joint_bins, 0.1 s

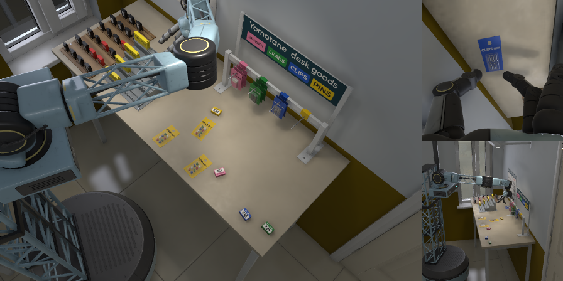R joints 2 91 72 77 96 -62 76, 722 485 909, 0 19 -98, -100 5 1, 45, tips 0 -35 176, 30 122 159, 0 33 178, -30 124 157. Torso joints 706. Base. Camera 303 -620 2087, 23 45 -86, 92 -39 4

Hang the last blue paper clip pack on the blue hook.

127 128 128 127 129 127 127 74 128 128 128 128 128 128 128 128 128 128 128 128 128 128 128 128
